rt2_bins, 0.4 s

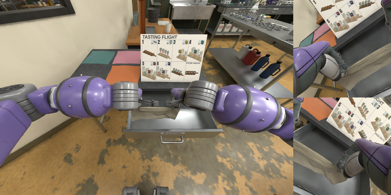R 433 -130 935, 0 0 -100, 100 0 0, 0, tips 15 39 123, 22 50 125, 3 46 125, -13 47 122. L 433 40 936, 1 0 -100, -100 0 -1, 0, tips 15 -36 123, 21 -50 125, 4 -46 125, -12 -47 122. Base. Head 0 50. Camera 156 0 1329, 64 0 -77, 0 -100 0

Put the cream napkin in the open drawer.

0 113 128 95 128 128 128 255 128 128 128 128 128 128 128 128 128 128 128 128 113 127 95 128 129 130 255 128 128 128 128 128 128 128 128 128 128 128 128 128 128 128 128 128
